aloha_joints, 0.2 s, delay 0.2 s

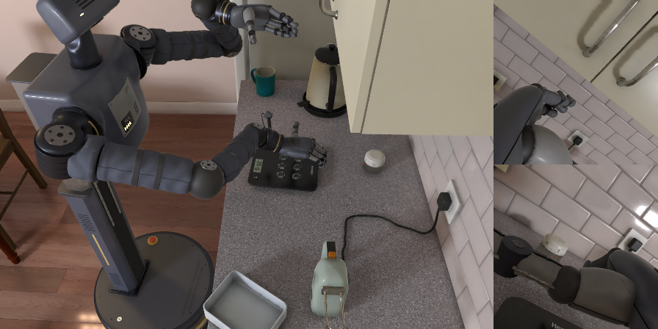R joints 73 -6 -106 71 6 -72 108, 633 148 54, 51 9 -85, 86 -1 51, 39, tips 123 13 42, 21 67 125, 4 68 125, -13 68 122, -27 80 109. L joints 63 43 -21 139 39 -89 124, 496 149 486, 61 -77 -19, -79 -61 -5, 96, tips 15 12 123, 21 -106 124, 4 -106 125, -13 -107 122, -28 -104 102. Torso joints 778. Camera 641 -809 1014, -16 68 -72, 98 20 -4
[1.099, 0.757, -0.369, 2.428, 0.684, -1.554, 2.169, 1.00, 0.015, 0.012, 0.123, 0.021, -0.106, 0.124, 0.004, -0.106, 0.125, -0.013, -0.107, 0.122, -0.028, -0.104, 0.102, 1.270, -0.110, -1.843, 1.231, 0.097, -1.253, 1.886, 0.41, 0.123, 0.013, 0.042, 0.021, 0.067, 0.125, 0.004, 0.068, 0.125, -0.013, 0.068, 0.122, -0.027, 0.080, 0.109, 0.778]

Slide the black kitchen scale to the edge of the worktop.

[1.098, 0.756, -0.370, 2.428, 0.683, -1.553, 2.170, 1.00, 0.015, 0.012, 0.123, 0.021, -0.106, 0.124, 0.004, -0.106, 0.125, -0.013, -0.107, 0.122, -0.028, -0.104, 0.102, 1.050, -0.149, -1.756, 1.050, -0.218, -1.185, 1.903, 0.41, 0.123, 0.013, 0.042, 0.021, 0.067, 0.125, 0.004, 0.068, 0.125, -0.013, 0.068, 0.122, -0.027, 0.080, 0.109, 0.778]
